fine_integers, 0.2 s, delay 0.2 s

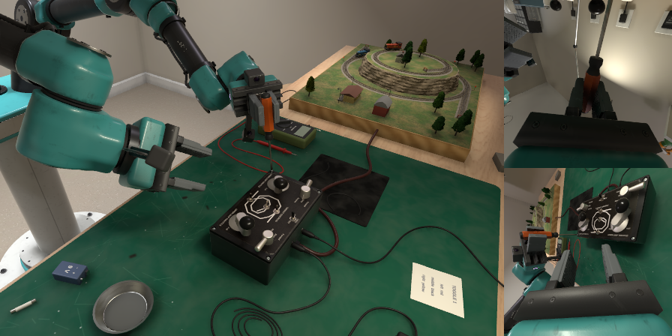R 927 -160 149, 56 66 -50, 25 -71 -66, 44. L 964 1 188, 70 -71 2, 70 70 12, 17. Camera 1196 -489 465, -37 71 -60, 87 49 4
92652,-16019,14895,-22080,-47,-8230,4431,96351,128,18829,6873,14135,-5312,1711

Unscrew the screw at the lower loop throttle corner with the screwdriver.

92657,-16005,14881,-22063,-46,-8247,4431,96533,282,18700,3794,14825,-3181,0
